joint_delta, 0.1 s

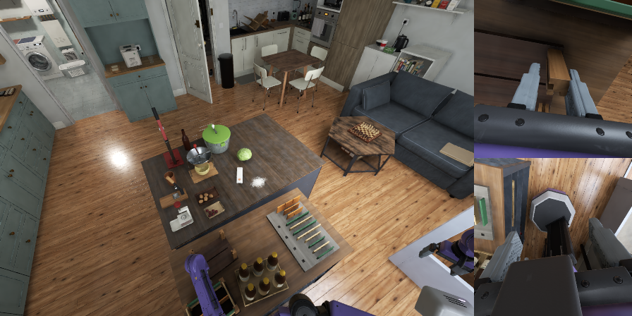R joints 156 53 56 108 -5 -126 112, 401 -241 412, 0 0 -100, -35 -94 0, 94. L joints 112 138 80 90 -67 -117 45, 98 727 108, 0 0 -100, -80 60 0, 36. Torso joints 836. Base. Camera -82 421 1315, 64 25 -73, 33 -94 -3

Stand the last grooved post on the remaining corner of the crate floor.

R501502499500500499500500 L472496531509534480518500
